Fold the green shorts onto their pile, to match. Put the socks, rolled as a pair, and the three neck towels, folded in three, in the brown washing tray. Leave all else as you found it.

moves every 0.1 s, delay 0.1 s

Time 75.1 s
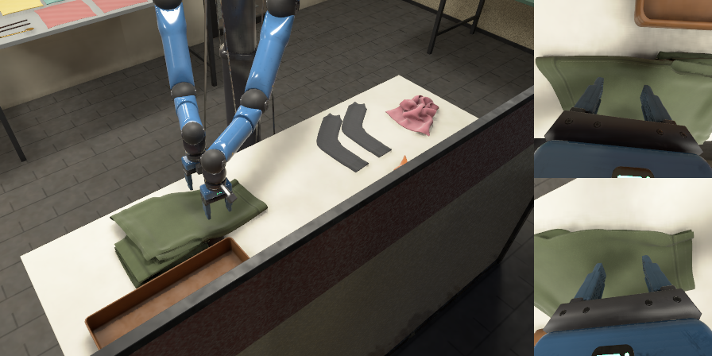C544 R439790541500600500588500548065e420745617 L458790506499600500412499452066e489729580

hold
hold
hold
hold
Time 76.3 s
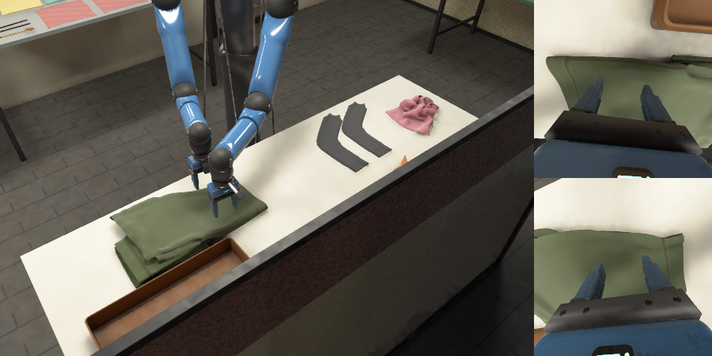C544 R446792544500600500586500551065e422746619 L466792511499600500414499449065e494737586

R539508519500495500500 L543508528500494499500
R538508519500495500500 L541508527501494499500
R535508518500495500500 L538508524501495500500
R529507515500495499500 L532507520500496500500
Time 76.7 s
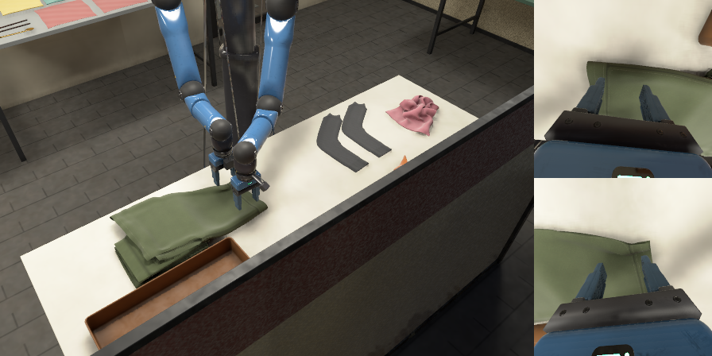C544 R463796552500600500581500558062e428746623 L484796523500600500419499442062e503747600

R523505511500496499500 L525505516500497499497
R512502507500498500497 L513503509
R503500502500500500500 L504501503
R500500500
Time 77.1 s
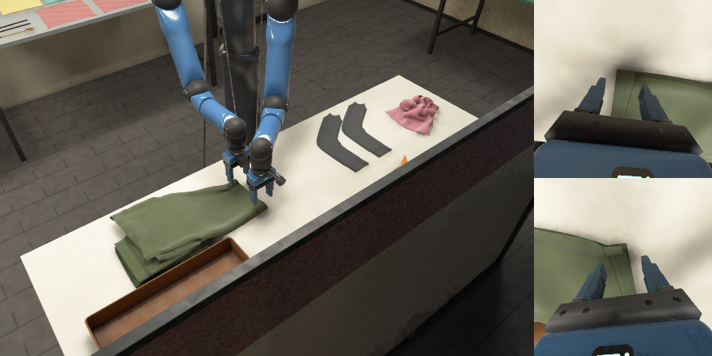C544 R473798557500600500578501562062e431746625 L495798529500600500422500438059e508751608

hold
hold
hold
R499503499 L499503500500500501500
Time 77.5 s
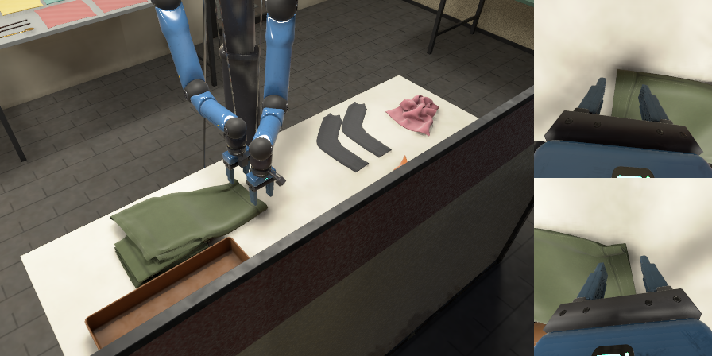C544 R473798557500600500578500562059e431746625 L495798529500600500421500438059e508751608

R497507497499500501500 L497507500499499502500
R496510496498500502497 L496511499498499502500
R496512496498500502500 L496513499498500502497
R497514496498500503500 L496514499498500502500
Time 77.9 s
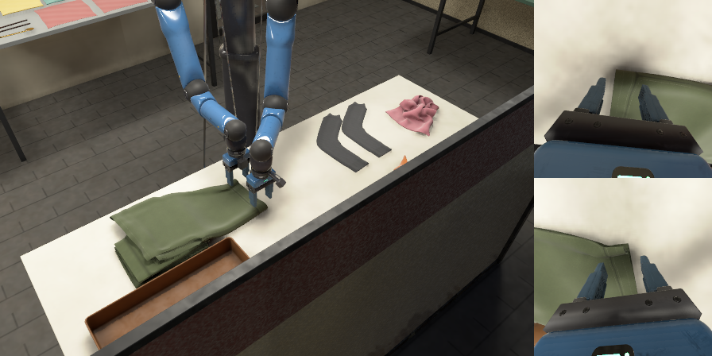C544 R472801556498600499578502562059e431746625 L494801529498600499422498437059e508752608

R498515497498500503500 L497515499498500503500
R499515499 L499515500
R499514500 L500514501
R499511500 L500511500
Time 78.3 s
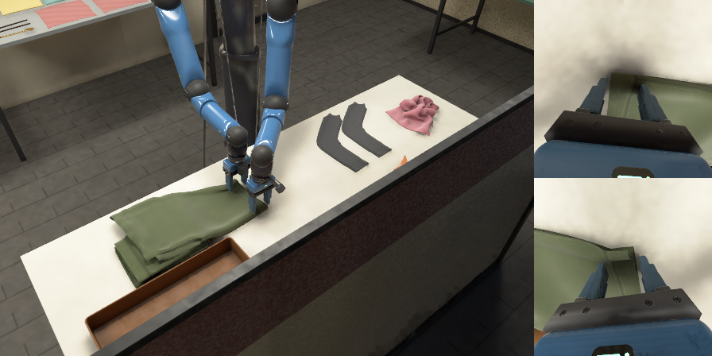C544 R471808555495600496578506562056e432746625 L493808529495600496422494438056e509752610

R500508500 L500509500
R500505500 L500505500
hold
hold
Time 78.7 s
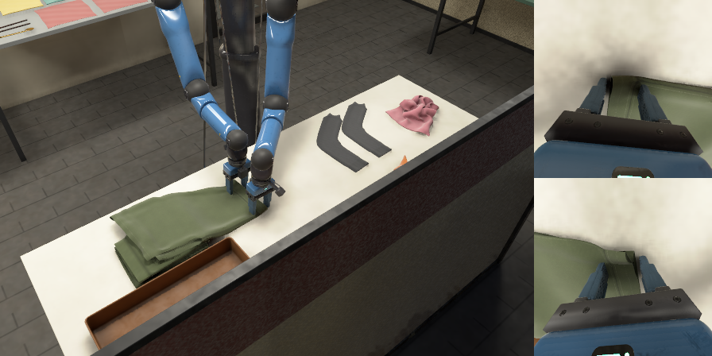C544 R471811555495600496578506562056e432746625 L493811529494600496422493438056e509752610

hold
R499502499500500500495 L500503500500500500495
R498501499500500500490 L499503499500500500491
R498501499 L499503499
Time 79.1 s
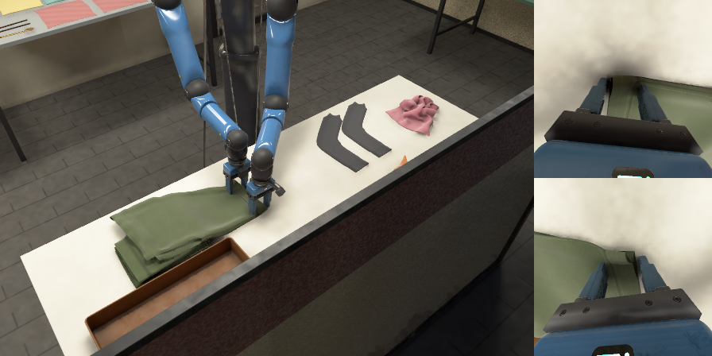C544 R471811555495600496578507562056e432746625 L492811529494600495422492438056e509753610

R497502498500500501486 L498502498500500500487
R498502498 L498503499
R498502498500499501495 L499503499501500500495
R497502498 L499503499500500500500
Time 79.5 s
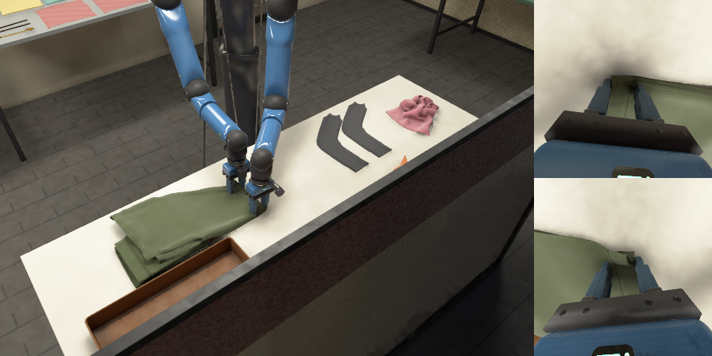C544 R470811554494600495578508562042e432746625 L492811528493600494422491438043e509752610

R497502498499500500495 L498503499500499500495
R497502498499501501500 L498503499500499501500
R498502499500500501496 L498504499500500501495
R498502499500500501500 L498503498
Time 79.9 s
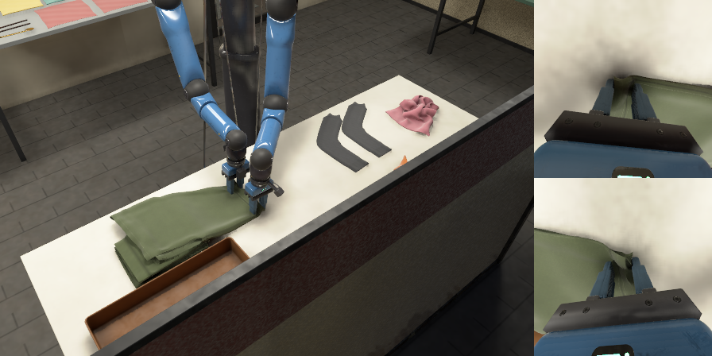C544 R469811553493600493578510562033e432746625 L491811527492599493423490438034e509752610

R497502499500500501495 L499503499500500501495
R497502498500500501500 L498503498
R497502498500500501495 L498503498500500500495
hold
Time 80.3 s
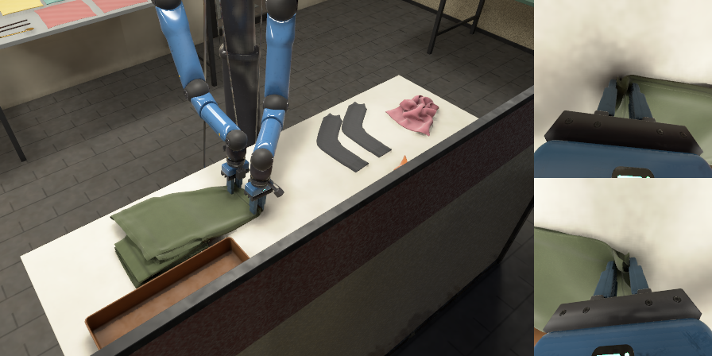C544 R468811553491599493578511562025e432746625 L490811527490599492423488438025e509752610

R497502499500500500494 L499503499501500500494
R496502498 L498503498
R496503499501500501492 L498503498500500500492
R497503499501500501492 L498503498500500499492
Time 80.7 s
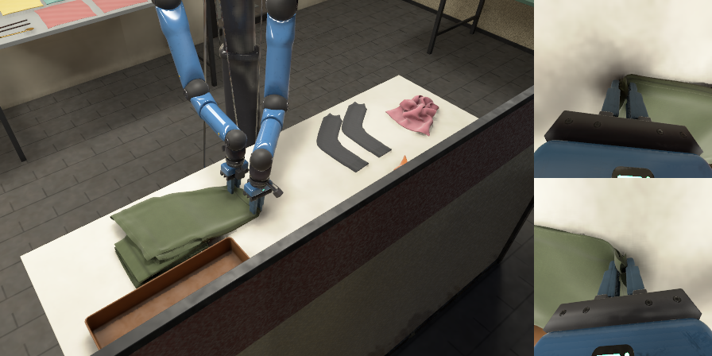C544 R467810552491599492578512562017e431746625 L489810526490599492422487438016e508752609

R497504499501500500494 L499504498501500499495
R497504500501500500494 L499504498501500500495
R498504500501500500494
hold
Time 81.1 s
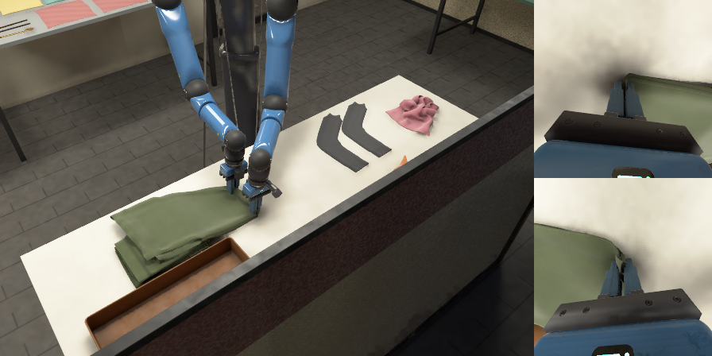C544 R467810551491599492577512562011e431746624 L488810526490599493422487438007e508752608

R498504501501500501495
R498504501501500501495
R498504501501501500495
hold
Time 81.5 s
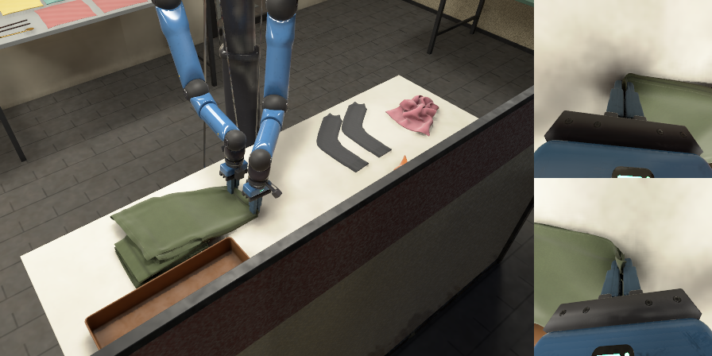C544 R467810551491599491577512562009e431746624 L488810526490599493422487438007e508752608

hold
R501499502 L503499500500500499500
R504493503 L506493500
R506487503502500500500 L507487500500500498500
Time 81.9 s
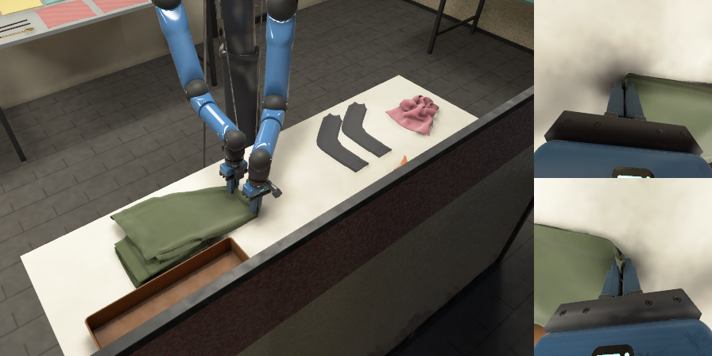C544 R467810551491599492578512562009e431746624 L488810526490599493422488438007e508752609

R507483503 L507482500
R505480502501500500500 L506479500
R503478502501500500500 L504477499501499499500
R500475499502500499500 L501474497501499498500
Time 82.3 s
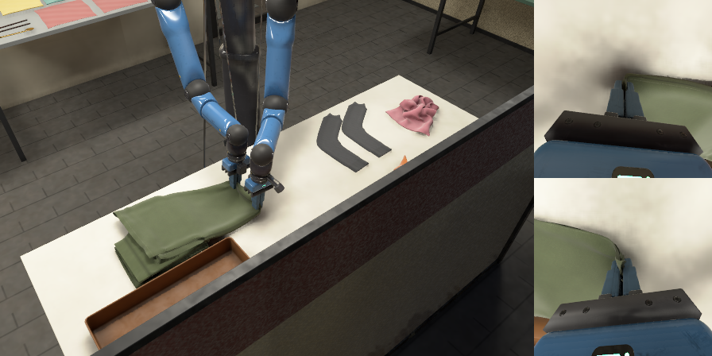C544 R470803552491599493578511562009e432746624 L491803526491599493422489438007e508752609

R496474496 L497472494501500498500
R493473494 L494472492
R491473492501500499500 L492471489500500499500
R489474490502500499500 L491472488501500498500
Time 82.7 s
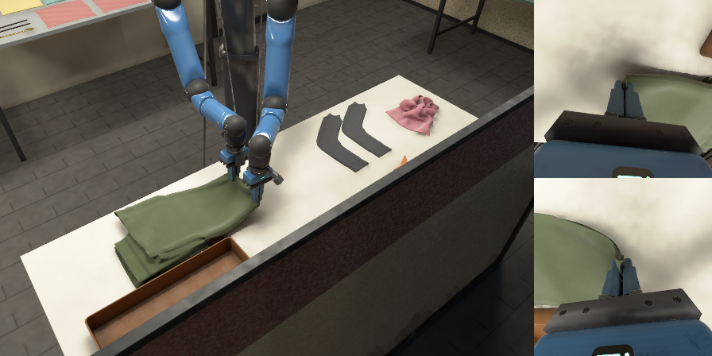C544 R468791550493600495578509562009e433744622 L490792524493600495422491438007e507750604

R488476489 L490474487
R487479488501500500500 L488478486500500498500
R487482488501500499500 L487481487500500498500
R485485489501500499500 L486483487501500499500
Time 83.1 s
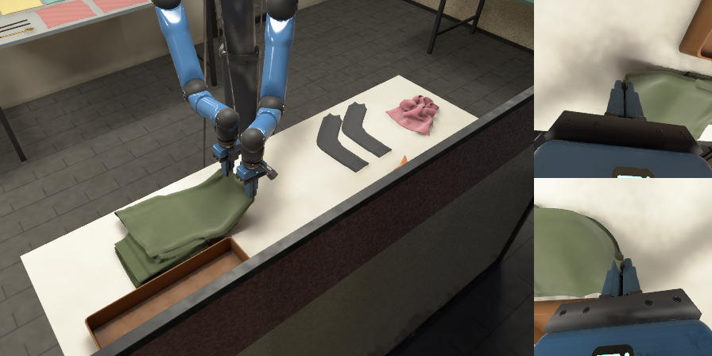C544 R464781545494600496578507562009e432742617 L485781519495600496422494438007e504746596

R484487489501500499500 L485485487501500499500
R484489489501500499500 L485487487
R485491489 L486489488500500499500
R487493490501500500500 L488491489500500499500
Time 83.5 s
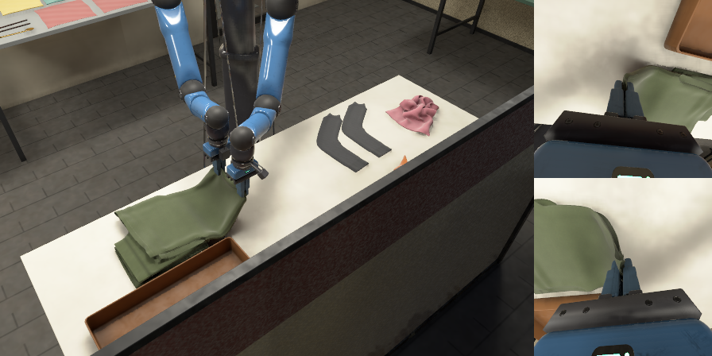C544 R457775540497600498578504562009e430739612 L478776514497600498422496438007e500740589

R489496493 L490493490500500499500
R493498496 L494496494
hold
hold
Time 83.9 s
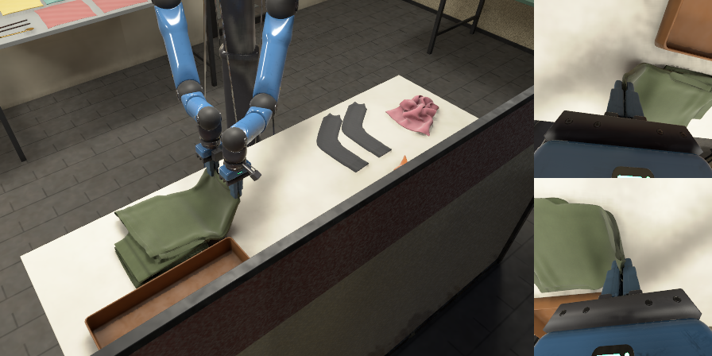C544 R452773537497600498578503562009e428738609 L474773510498600499422497438007e497736585

hold
hold
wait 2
R500499501
R500495501e500495500 L501494500e500496500
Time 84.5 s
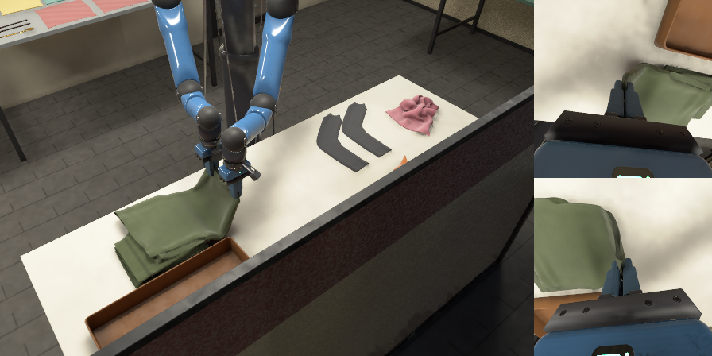C544 R452773537497600498578503562009e428738609 L474773510497600498422497438007e497736585

R500488501e500487500 L501486500e500488500
R500480501e500480500 L501479499e500481500
R500477501e500478499 L501476499e500478499
R500477501e500478499 L501476500e500479499
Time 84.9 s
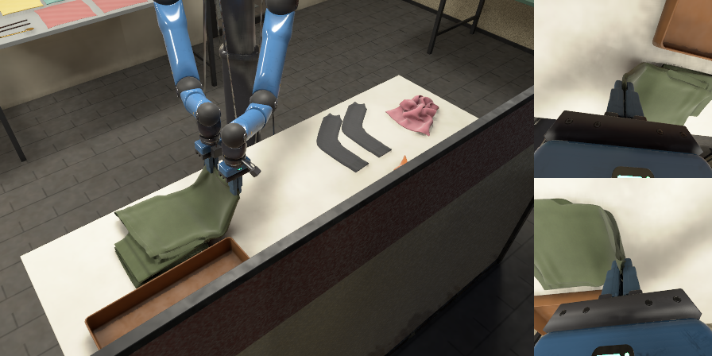C544 R452768537497600498578503562009e428733609 L474768510497600498422497438007e497732585

R500482501e500480500 L501480500e500480501
R501490501e500487501 L501489499e500487501
hold
hold
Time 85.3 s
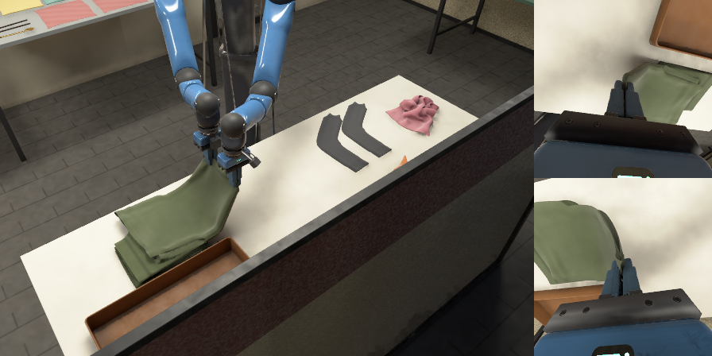C544 R452760537497600498578503562009e428725609 L474760510497600498422497438007e497723585

R500500500
hold
hold
B501500500
